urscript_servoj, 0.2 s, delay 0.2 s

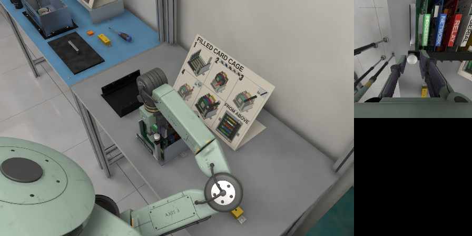R joints 56 109 -62 115 -60 106 1, 596 46 161, 0 0 -100, 92 -38 0, 32. Torso joints 592. Base. Camera 75 -324 989, 57 32 -76, 48 -88 0
servoj([0.9744, 1.8986, -1.0746, 2.0070, -1.0487, 1.8442, 0.0137])
rq_move(187)
set_torso([0.592])
set_base([0.000, 0.000, 0.0000])

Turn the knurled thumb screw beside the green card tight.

servoj([0.9703, 1.8869, -1.0671, 2.0108, -1.0570, 1.8522, -0.8857])
set_base([0.000, 0.000, 0.0003])
